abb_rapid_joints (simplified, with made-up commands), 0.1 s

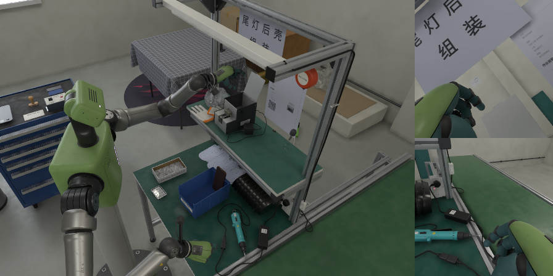R joints 5 63 -21 126 39 -50 74, 476 -242 187, 15 52 -84, 97 -26 1, 47, tips 15 4 124, 15 89 125, 7 44 74, -10 40 66, -22 39 59. L joints 68 40 -30 101 3 -80 41, 683 369 598, 69 33 -64, -58 -27 -77, 42, tips 15 -8 124, 15 -86 126, 6 -43 74, -10 -40 66, -22 -39 59. Camera 440 -889 1329, 5 76 -65, 100 -7 0
T_ROB_R: MoveAbsJ [4.7,62.7,-20.7,126.0,39.1,-49.6,74.1], v10, fine, tool0;
T_ROB_R: g_MoveTo 47.5;
T_ROB_R: Set_thumb [15.2,3.8,124.0];
T_ROB_R: Set_index [15.3,89.0,125.3];
T_ROB_R: Set_middle [6.7,43.5,74.0];
T_ROB_R: Set_ring [-9.6,40.3,65.6];
T_ROB_R: Set_little [-21.5,38.6,59.4];
T_ROB_L: MoveAbsJ [68.2,40.3,-29.7,101.4,3.4,-80.1,41.0], v10, fine, tool0;
T_ROB_L: g_MoveTo 41.9;
T_ROB_L: Set_thumb [15.1,-7.7,124.5];
T_ROB_L: Set_index [15.3,-85.8,125.7];
T_ROB_L: Set_middle [6.0,-43.4,74.2];
T_ROB_L: Set_ring [-9.6,-40.0,65.9];
T_ROB_L: Set_little [-21.7,-38.6,59.2];

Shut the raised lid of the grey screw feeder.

T_ROB_R: g_MoveTo 47.2;
T_ROB_R: Set_thumb [15.1,3.9,124.1];
T_ROB_R: Set_index [15.1,88.8,125.3];
T_ROB_R: Set_middle [6.7,43.9,73.7];
T_ROB_R: Set_ring [-9.6,40.4,65.5];
T_ROB_R: Set_little [-21.4,38.6,59.5];
T_ROB_L: MoveAbsJ [68.6,39.7,-29.9,98.9,3.1,-78.1,40.7], v100, fine, tool0;
T_ROB_L: g_MoveTo 42.2;
T_ROB_L: Set_thumb [15.2,-7.5,124.5];
T_ROB_L: Set_middle [5.7,-43.9,74.1];
T_ROB_L: Set_ring [-9.6,-40.1,65.4];
T_ROB_L: Set_little [-21.4,-38.6,59.1];
